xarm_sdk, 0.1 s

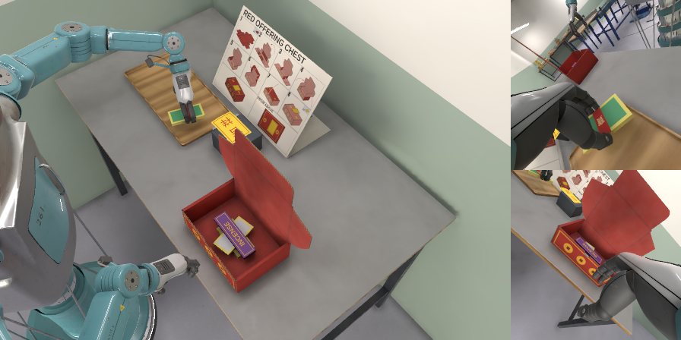R 405 -187 132, 0 0 -100, 88 47 0, 60, tips 15 9 124, 21 84 126, 4 84 125. L 489 392 74, 0 -2 -100, -15 99 -2, 51, tips 15 -14 124, 21 -79 125, 4 -80 125. Base. Camera 524 -611 1173, 10 55 -83, 98 -19 -1
right.set_servo_cartesian([405.3, -187.2, 132.0, -179.8, 0.0, 117.9])
right.set_gripper_position(529)
right.move_thumb(15.2, 9.5, 124.4)
right.move_index(21.2, 84.3, 125.5)
right.move_middle(4.3, 84.3, 125.2)
left.set_servo_cartesian([488.5, 392.2, 74.3, -179.1, 0.1, -171.2])
left.set_gripper_position(449)
left.move_thumb(15.0, -13.6, 124.5)
left.move_index(20.8, -79.0, 125.2)
left.move_middle(3.7, -79.6, 125.4)
base.move(0.0, 0.0, 0.0)

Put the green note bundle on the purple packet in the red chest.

right.set_servo_cartesian([405.3, -187.3, 132.1, -179.8, 0.0, 117.9])
right.set_gripper_position(533)
right.move_thumb(15.5, 9.3, 124.3)
right.move_index(21.2, 84.5, 125.6)
right.move_middle(4.3, 84.2, 125.2)
left.set_servo_cartesian([464.8, 348.5, 79.3, -177.5, 0.0, -171.2])
left.set_gripper_position(321)
left.move_thumb(16.0, -32.7, 121.5)
left.move_index(20.4, -65.8, 123.3)
left.move_middle(3.9, -72.4, 124.2)
